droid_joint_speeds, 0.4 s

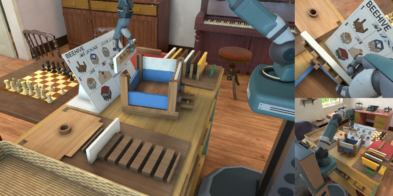R joints -12 46 54 79 1, 645 136 272, -56 -11 -82, 81 16 -57, 12, tips 18 49 121, 23 75 95, 5 78 101. Torso joints 634. Base. Camera 192 964 611, 35 -77 -53, -91 -42 0

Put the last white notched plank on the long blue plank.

[0.18, 0.03, 0.03, -0.03, -0.25, 1.00, 0.000, 0.000, 0.000, 0.000, 0.000, 0.000, 0.000, 0.000, 0.000, 0.000, 0.000, 0.000, 0.000]
